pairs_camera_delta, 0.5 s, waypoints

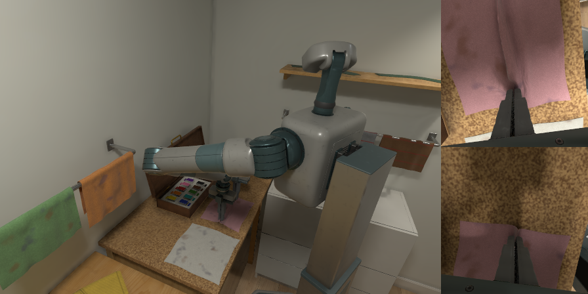R 87 282 1442, -5 90 44, 90 23 -37, 2. L 4 356 1283, -4 90 44, 90 22 -38, 2. Base. Camera 910, 4 -90 -44

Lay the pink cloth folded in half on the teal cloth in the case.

R: position x=+4 y=-73 z=-35 rotation rx=-0.1 ry=+0.1 rz=+0.0 grip=-1 | L: position x=+2 y=-73 z=-35 rotation rx=+0.0 ry=-0.2 rz=+0.1 grip=-1 | base forward=+0 left=+0 turn_left=-0.1
